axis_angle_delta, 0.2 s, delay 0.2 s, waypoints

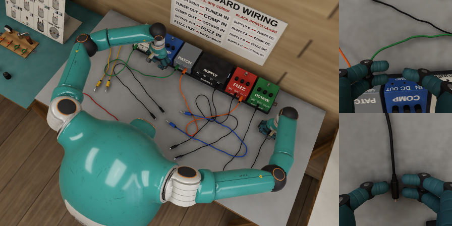R 521 -476 819, 0 -1 -100, 14 99 -1, 19, tips 0 -19 129, 12 17 130, -12 17 130. L 526 149 934, 0 1 -100, 12 99 1, 20, tips 0 19 130, 12 -18 131, -12 -18 131. Base. Camera -135 -241 2087, 37 17 -91, 49 -87 4

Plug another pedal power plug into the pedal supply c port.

right position: 0.0 0.0 -0.2; rotation: 0.51 0.86 0.02 0.8; gripper: 1.2; thumb: 0.0 0.4 0.1; index: 0.0 -0.4 0.1; middle: 0.0 -0.4 0.1
left position: 0.0 0.0 0.1; rotation: 0.01 0.48 0.88 0.3; thumb: 0.0 0.0 0.0; index: 0.0 0.0 0.0; middle: 0.0 0.0 0.0
base: 0.0 0.0 0.0
